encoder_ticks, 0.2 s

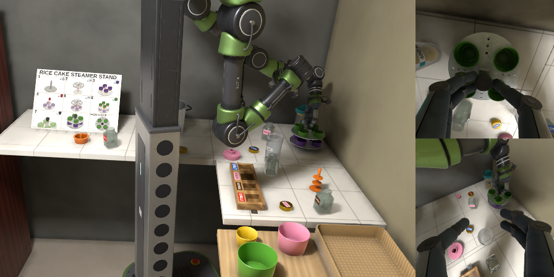R joints -6 -5 138 66 -108 69, 431 -20 1246, 54 55 -64, 72 -70 0, 54, tips 0 -36 145, 12 35 147, -12 35 146. L joints -4 49 33 38 -92 75, 701 112 1029, 0 1 -100, -29 -96 -1, 24, tips 0 21 145, 12 -21 147, -12 -20 146. Torso joints 817. Base. Camera -481 -1343 1708, 36 84 -41, 93 -37 8
1981,1992,3624,2801,819,2828,54,0,-36,145,12,35,147,-12,35,146,2004,2601,2429,2485,1001,2904,24,0,21,145,12,-21,147,-12,-20,146,817,0,0,2048

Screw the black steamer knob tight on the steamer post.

1981,1993,3623,2802,819,2828,54,0,-36,145,12,35,147,-12,35,146,2006,2567,2490,2499,1021,2967,29,0,24,145,12,-24,146,-12,-23,146,817,0,0,2048
